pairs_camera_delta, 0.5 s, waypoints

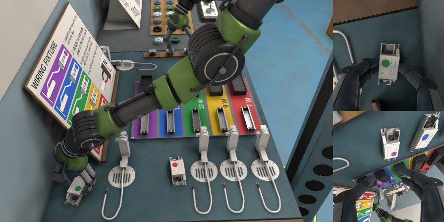R 55 -254 1239, 6 100 6, 95 -5 -29, 57, tips 0 -38 145, 12 37 146, -12 37 146. L -257 215 864, -1 81 59, -97 -16 21, 37, tips 0 28 146, 12 -26 147, -12 -26 147. Base. Camera 764, -3 -73 -69

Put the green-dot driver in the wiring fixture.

R: position x=+0 y=+0 z=+0 grip=+1 thumb thumb_x=+0 thumb_y=+0 thumb_z=+0 index index_x=+0 index_y=+0 index_z=+0 middle middle_x=+0 middle_y=+0 middle_z=+0 | L: position x=+2 y=-22 z=-19 rotation rx=+0.3 ry=+1.9 rz=+0.9 grip=-19 thumb thumb_x=+0 thumb_y=-33 thumb_z=-15 index index_x=+0 index_y=+28 index_z=-10 middle middle_x=+0 middle_y=+28 middle_z=-10 | base forward=+0 left=+0 turn_left=+0.0
